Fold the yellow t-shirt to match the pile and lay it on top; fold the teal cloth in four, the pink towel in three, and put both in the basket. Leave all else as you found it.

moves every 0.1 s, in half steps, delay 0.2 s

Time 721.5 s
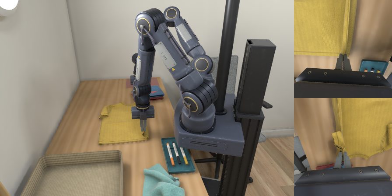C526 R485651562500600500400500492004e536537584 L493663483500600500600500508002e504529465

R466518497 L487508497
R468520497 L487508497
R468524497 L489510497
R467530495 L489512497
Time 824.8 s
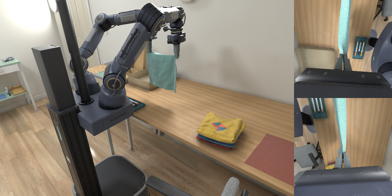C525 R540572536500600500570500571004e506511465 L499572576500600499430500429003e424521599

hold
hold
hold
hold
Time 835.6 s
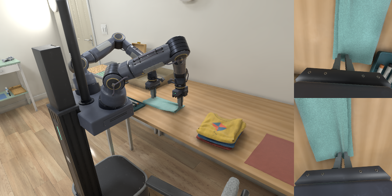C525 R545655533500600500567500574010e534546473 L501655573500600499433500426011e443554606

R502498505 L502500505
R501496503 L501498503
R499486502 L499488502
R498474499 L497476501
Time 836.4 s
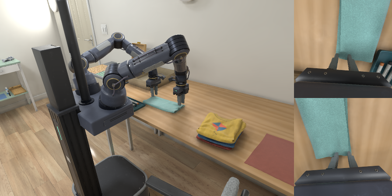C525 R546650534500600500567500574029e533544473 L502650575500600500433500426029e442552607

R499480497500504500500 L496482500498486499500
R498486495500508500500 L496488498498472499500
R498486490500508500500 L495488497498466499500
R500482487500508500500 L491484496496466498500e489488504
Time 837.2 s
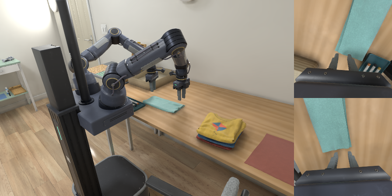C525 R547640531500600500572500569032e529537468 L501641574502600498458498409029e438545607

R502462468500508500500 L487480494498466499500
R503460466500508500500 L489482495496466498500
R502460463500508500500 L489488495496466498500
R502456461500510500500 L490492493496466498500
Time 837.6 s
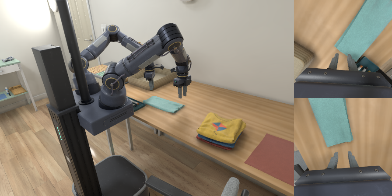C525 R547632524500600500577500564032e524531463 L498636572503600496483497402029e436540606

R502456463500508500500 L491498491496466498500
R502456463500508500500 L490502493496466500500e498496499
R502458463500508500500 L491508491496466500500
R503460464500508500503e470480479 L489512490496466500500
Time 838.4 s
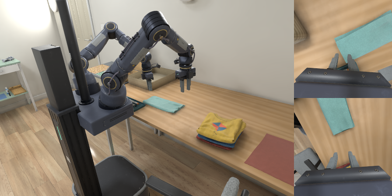C525 R549614508500600500585499552035e507517452 L495638569507600493536491407029e435535604

R501476478500508500500 L492516494494466499500
R499480482498508499500 L492514494496466500500e503500497
R499484488498510499500 L494508495496466500500
R499488493500510500500 L495506497496468500500
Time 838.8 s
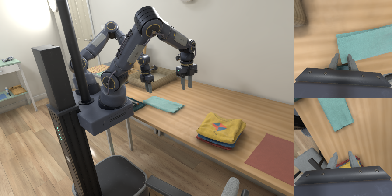C525 R550609503500600501588499548040e503514451 L494642567509599491557488419029e435534602

L498502499498480499500
hold
hold
L497498501500500500500
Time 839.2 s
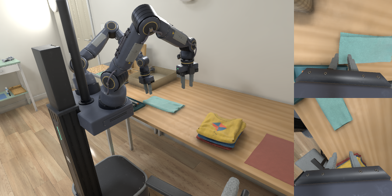C525 R550607501500600500591500543040e501512452 L493644567510599491573486433029e436534601

hold
hold
L497512501
L499528502
L502538501
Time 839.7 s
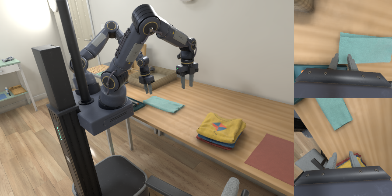C525 R550607501500600500590500543040e501512452 L493644567511599491573486433029e436534601

L502540501
L500532500
L497524501
L498518499
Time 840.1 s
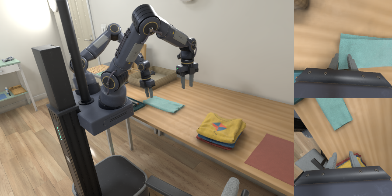C525 R550607501500600500590500543040e501512452 L494652567510599491573486433029e440538601

L497516501
L497512501
L497510501
hold
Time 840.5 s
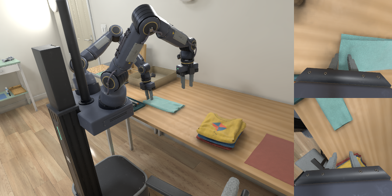C525 R550607501500600500590500543040e501512452 L494656567511599491573486433029e442541600

hold
L498504499500500500496
hold
hold
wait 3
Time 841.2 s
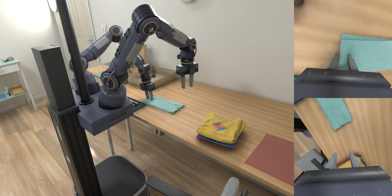C525 R550607501500600500590500543040e501512452 L494656567511599491573486433029e442541600

L496504500500500500495
hold
L495504502
hold
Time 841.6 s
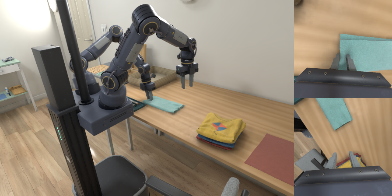C525 R550607501500600500590500543040e501512452 L494656567512599490573485433021e442541600

L495504502501500503494
hold
hold
hold
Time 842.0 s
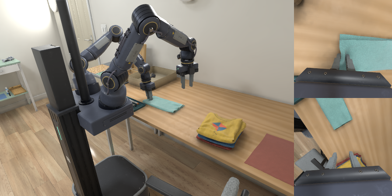C525 R550607501500600500590500543040e501512452 L494656567511599490573485433017e442541600

L496504500500500500494
hold
hold
hold
L496506498500498500493
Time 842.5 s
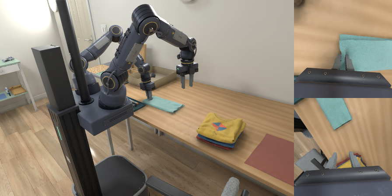C525 R550607501500600500590500543040e501512452 L494656567511599490573485433013e442541600

L496506498500498500493
L496508498
hold
hold
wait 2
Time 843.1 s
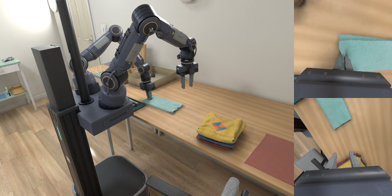C525 R550607501500600500590500543040e501512452 L494656567511599491573485434008e442540600

hold
L497504497
L500496496e500506504
L503484493
L507472490
L509462486
L510458487
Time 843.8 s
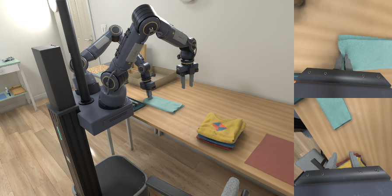C525 R550607501500600500590500543040e501512452 L495654566511599491574485434007e441540601

L507462490
L505472494
L502484496
L499494497
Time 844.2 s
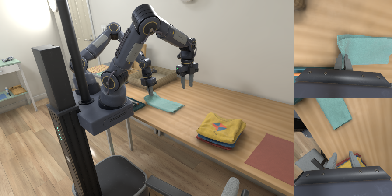C525 R550607501500600500590500543040e501512452 L497645564511599491573485434007e439536599

hold
L497498501
hold
L501496498
L506490492
L513480486
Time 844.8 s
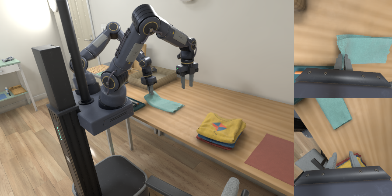C525 R550607501500600500590500543040e501512452 L497644564511599490574485434007e439535599

L521472479
L527470475
L529474471
L531480472502502501500
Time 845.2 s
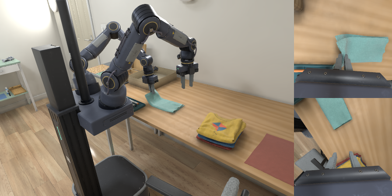C525 R550607501500600500590500543040e501512452 L501640560511599490574485434007e441534596

L530484474501500503500e523514480
L531488472503500503500e526516477
L531492472503500503500e529516471
L532492469504500502500e530516468
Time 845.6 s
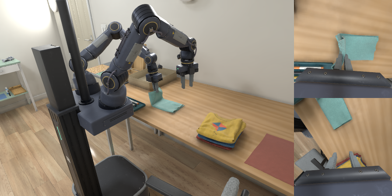C525 R550607501500600500590500543040e501512452 L508636554509599491574487434007e446536591

L531494470504498502500
L531498470503498503500
L532504469505500504500
L535510468505500504500
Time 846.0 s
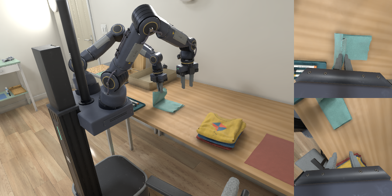C525 R550607501500600500590500543040e501512452 L516635548507600494574491434007e452540584

L535516468505500504500
L531520472506500505500
L528522473506500505500
L526522477
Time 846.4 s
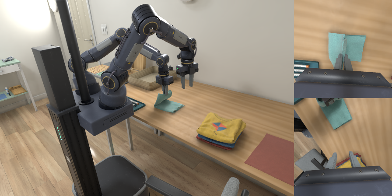C525 R550607501500600500590500543040e501512452 L523637542503600497575495434007e458545576

L524524480502500501500
L522526481
L519528482
L518526484
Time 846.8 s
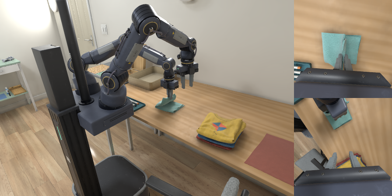C525 R550607501500600500590500543040e501512452 L529643536500600500575500434007e464555566

L516524485
L512520488
L509514491
L503508497
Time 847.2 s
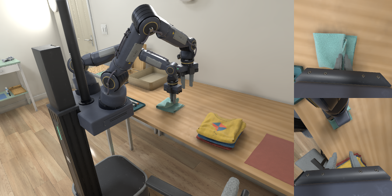C525 R550607501500600500590500543040e501512452 L533648533500600500575500434007e466560562

hold
hold
hold
L496498498
